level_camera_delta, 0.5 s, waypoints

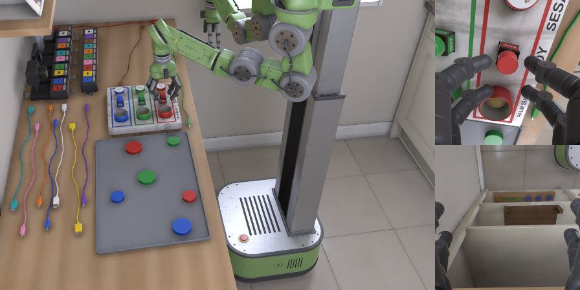R 5 1161 2058, 0 100 0, 17 0 -98, 126, tips 18 -74 147, 18 74 147, -18 74 147, -18 -74 147. L -164 1088 1503, 0 100 0, 93 0 36, 33, tips 18 24 147, 18 -24 147, -18 -24 146, -18 24 147. Base. Camera 1157, 2 66 75, 100 -3 0

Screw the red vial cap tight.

R500500500500500500500 L504501503500462500501t500499500i500499500m500500500r500499499 B500500500
